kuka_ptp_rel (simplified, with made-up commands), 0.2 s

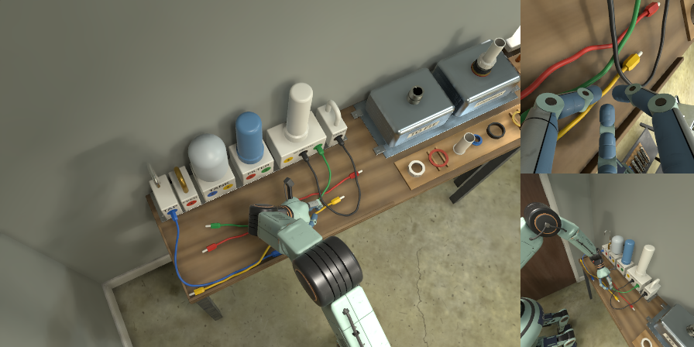R joints -7 39 100 122 -53 19, 488 -107 36, 3 -67 -74, -84 -42 34, 14, tips 0 -16 147, 13 7 147, -13 7 146. Torso joints 235. Base. Camera 173 210 1414, 33 -16 -93, -44 -90 -1

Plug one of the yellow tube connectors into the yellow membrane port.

PTP_REL {A1 0.32, A2 1.52, A3 -0.26, A4 -0.82, A5 0.70, A6 1.32}
GRIP(15.4)
